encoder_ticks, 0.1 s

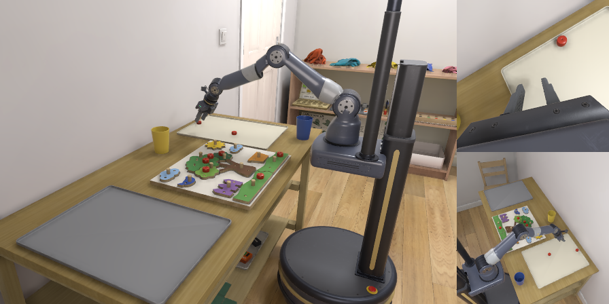R joints -4 64 50 -17 37 -150, 785 18 905, 52 -13 -85, -26 -97 -1, 38. Torso joints 514. Base. Camera -77 1533 1449, 38 -84 -39, -91 -42 1
1998,2775,2612,1859,2467,343,38,514,0,0,2048

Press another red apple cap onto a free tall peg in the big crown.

2051,2836,2497,1892,2496,273,38,514,0,0,2048
